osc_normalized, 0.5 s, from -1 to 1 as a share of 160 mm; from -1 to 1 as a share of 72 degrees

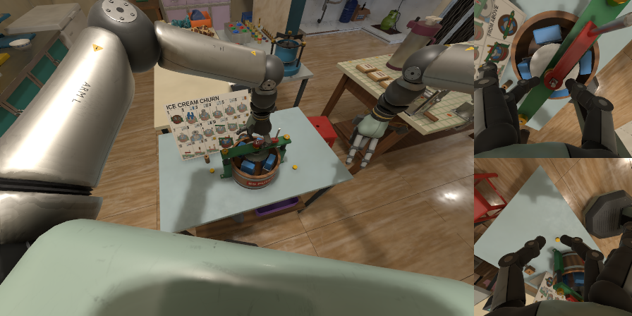R 579 -384 248, 0 0 -100, -98 20 0, 23, tips 0 -21 145, 23 102 129, 0 20 147, -23 101 131. L 560 -12 229, 9 -2 -100, -58 -81 -4, 41, tips 0 30 144, 23 -90 139, 0 -29 146, -23 -88 140. Base. Camera 127 8 736, 55 8 -83, 14 -99 0

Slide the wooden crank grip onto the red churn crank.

[0.000, 0.000, 0.000, 0.000, 0.000, 0.000, 0.62, 0.000, 0.000, 0.000, 0.000, 0.000, 0.000, 0.000, 0.000, 0.000, 0.000, 0.000, 0.000, 0.012, 0.265, 0.218, -0.010, -0.009, 0.076, -0.17, 0.000, 0.070, 0.001, 0.000, -0.038, -0.033, 0.000, -0.068, 0.001, 0.000, -0.043, -0.037, 0.000, 0.000, 0.000]
